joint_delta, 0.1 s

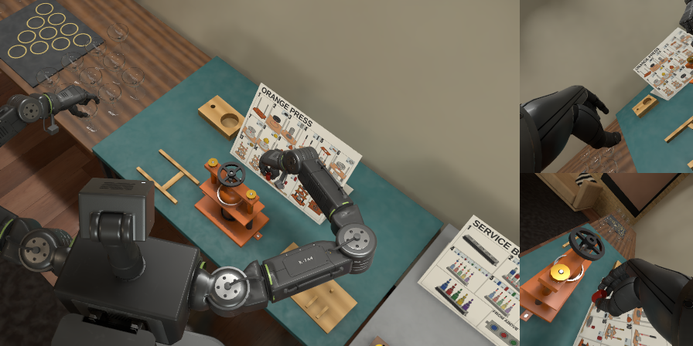R joints 97 63 -105 103 105 -45 -25, 534 -231 265, 2 0 -100, 53 85 1, 10, tips 12 26 104, 20 50 106, 5 49 104, -8 36 47, -18 35 43. L joints 115 82 -115 105 117 -29 -27, 559 310 377, 34 -25 -91, -74 52 -42, 23, tips 13 -15 104, 12 -64 105, 6 -36 62, -8 -34 55, -18 -33 50. Torso joints 801. Base. Camera -289 -322 1622, 52 7 -85, 22 -98 5

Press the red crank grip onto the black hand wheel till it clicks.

R593498505587463452658490t502513496i498491497m500496498r500499500l500500500 L499500499501500502499501t500501500i500500499m500500500r500500499l501500499 T501 B500500500
